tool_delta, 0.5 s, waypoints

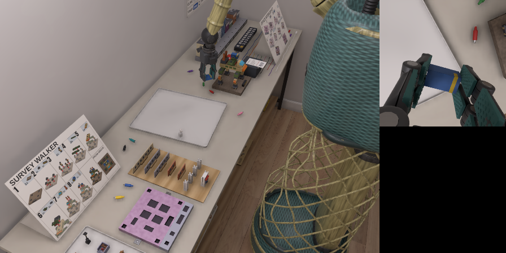R 102 1007 1570, -1 100 0, 92 1 39, 43. Base. Camera 1188, 0 66 75, 100 -1 0

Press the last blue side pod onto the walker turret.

R558620442499500561490 B500500500
